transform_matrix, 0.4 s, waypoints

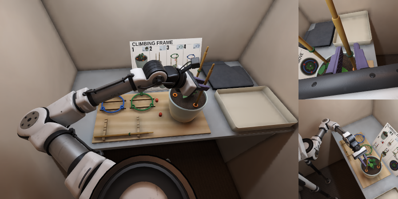R 596 -253 1084, 14 -88 -45, -99 -16 0, 25. Camera 245 -8 1462, 62 -6 -78, -10 -100 0
matrix: 0.070 -0.988 0.141 0.596 -0.442 -0.157 -0.883 -0.253 0.894 -0.001 -0.447 1.084; gripper: 0.025

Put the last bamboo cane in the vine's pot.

matrix: 0.068 -0.989 0.133 0.589 -0.496 -0.150 -0.855 -0.218 0.865 -0.008 -0.501 1.083
